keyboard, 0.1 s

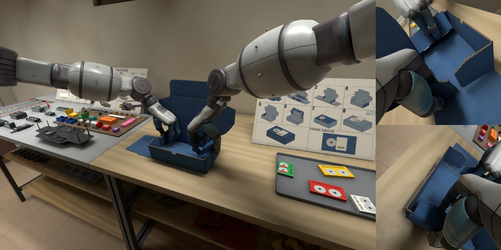R 57 368 549, 27 96 -8, -87 28 42, 30, tips 22 26 153, 21 97 154, 9 54 88. L -104 406 701, 6 100 6, -90 3 43, 0, tips 18 -48 152, 28 -64 153, 6 -66 154. Base. Camera 1279, -2 43 90, 100 4 0

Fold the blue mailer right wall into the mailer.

R> f4 s1 k1 l1 x15 thumb 0 2 0
